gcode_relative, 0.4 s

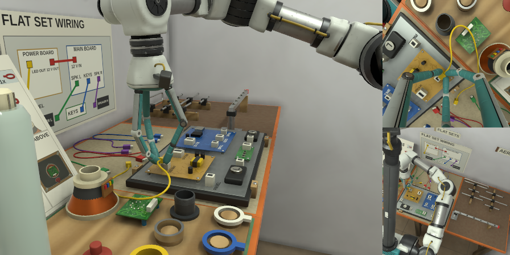R 573 154 807, -4 -6 -100, 96 26 -5, 8, tips 0 -16 202, 7 0 199, -7 4 200. Base. Camera 321 669 1042, 32 -90 -29, -94 -33 1

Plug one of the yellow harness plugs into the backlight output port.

G91 G1 X0.5 Y-9.2 Z10.2 A19.2 B0.4 C-0.7 S0.0
